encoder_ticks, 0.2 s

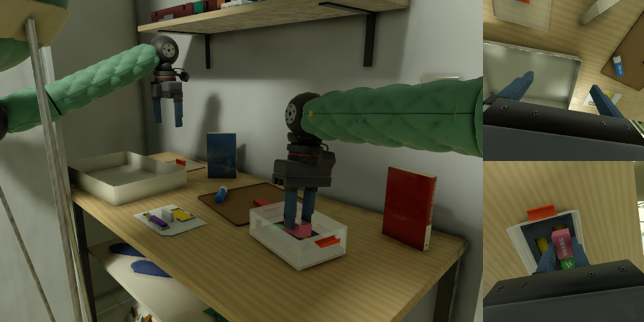R joints 47 33 -82 106 -121 90 -5, 566 -52 807, -17 -6 -98, -96 23 15, 30. L joints 6 37 3 110 40 -113 10, 623 509 945, 0 0 -100, 0 -100 0, 110. Torso joints 862. Camera 53 -447 1097, 65 71 -25, 73 -68 -1
2580,2421,1113,3253,671,3073,1995,30,2113,2468,2083,3302,2504,761,2167,110,862

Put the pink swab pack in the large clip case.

2573,2419,1107,3242,663,3065,1992,26,2112,2468,2083,3302,2504,761,2167,110,862
